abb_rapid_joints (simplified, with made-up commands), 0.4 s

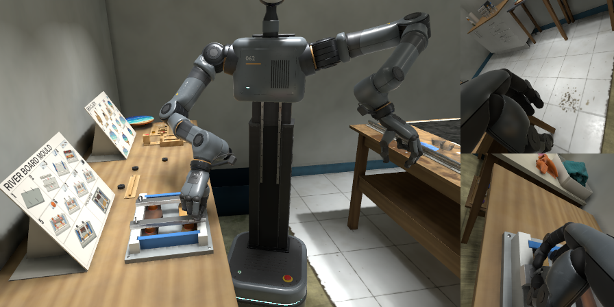R joints 31 35 -51 92 12 -69 67, 625 -144 63, 0 0 -100, 99 -17 0, 2, tips 17 31 107, 25 57 109, 6 44 65, -13 42 58. L joints 95 101 -110 117 -119 76 -70, 461 419 216, 1 0 -100, -36 -93 0, 39, tips 17 -19 124, 26 -75 125, 6 -74 125, -13 -40 66. Torso joints 725. Base. Camera 1429 137 590, -91 -20 -36, -21 98 -2
T_ROB_R: MoveAbsJ [31.0,35.1,-50.6,92.1,12.0,-68.5,67.1], v10, fine, tool0;
T_ROB_R: g_MoveTo 2.5;
T_ROB_R: Set_thumb [16.9,31.4,107.3];
T_ROB_R: Set_index [24.8,56.7,108.9];
T_ROB_R: Set_middle [5.6,44.1,65.4];
T_ROB_R: Set_ring [-13.5,42.4,57.6];
T_ROB_L: MoveAbsJ [95.5,101.1,-110.0,116.6,-118.5,76.5,-70.4], v10, fine, tool0;
T_ROB_L: g_MoveTo 39.4;
T_ROB_L: Set_thumb [16.6,-18.8,123.6];
T_ROB_L: Set_index [26.1,-74.9,124.6];
T_ROB_L: Set_middle [5.6,-74.4,124.5];
T_ROB_L: Set_ring [-13.1,-40.2,66.5];
Set_torso [724.6];
Set_base [0.0,0.0,0.0];

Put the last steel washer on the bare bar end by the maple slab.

T_ROB_R: MoveAbsJ [30.9,35.2,-50.6,92.2,12.0,-68.5,67.0], v10, fine, tool0;
T_ROB_R: g_MoveTo 5.9;
T_ROB_R: Set_thumb [17.0,28.8,107.4];
T_ROB_R: Set_index [24.8,59.4,109.1];
T_ROB_R: Set_middle [5.6,44.1,65.7];
T_ROB_R: Set_ring [-13.3,41.9,58.0];
T_ROB_L: g_MoveTo 39.3;
T_ROB_L: Set_thumb [16.3,-18.0,123.6];
T_ROB_L: Set_index [26.3,-75.6,124.6];
T_ROB_L: Set_middle [5.6,-74.6,124.5];
T_ROB_L: Set_ring [-13.2,-40.2,66.6];
